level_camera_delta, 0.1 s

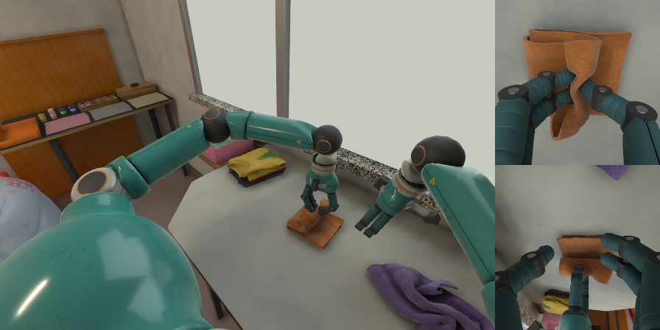R 264 468 425, -16 94 30, -70 11 -70, 49, tips 0 -34 145, 12 32 147, -12 33 147. L 168 535 531, 0 100 0, 72 0 -69, 4, tips 0 11 144, 12 -11 145, -12 -10 145. Base. Camera 598, -4 56 83, 100 8 0

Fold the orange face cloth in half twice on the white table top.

R500500500500500500501t500500500i500500500m500500500 L501503499500500500496t500493497i500506498m500504499 B500500500
